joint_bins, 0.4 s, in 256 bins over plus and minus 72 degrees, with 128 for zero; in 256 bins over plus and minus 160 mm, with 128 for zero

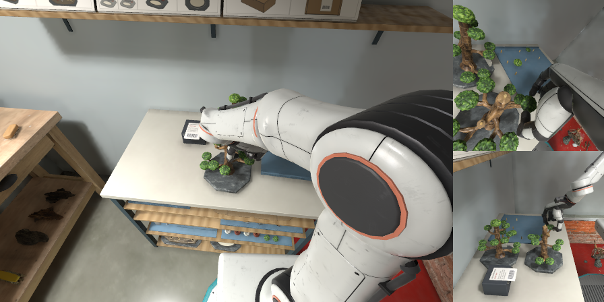R joints -29 3 126 -65 64 104, 522 108 177, 10 6 -99, 49 -87 0, 26, tips 23 34 155, 24 99 156, 9 64 89, -14 61 80, -31 59 72. Torso joints 573. Base. Camera 19 160 786, 65 2 -76, 3 -100 0

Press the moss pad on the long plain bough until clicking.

128 127 128 128 129 127 48 128 128 128 128 129 128 128 125 137 128 124 134 127 127 132 128 128 128 128
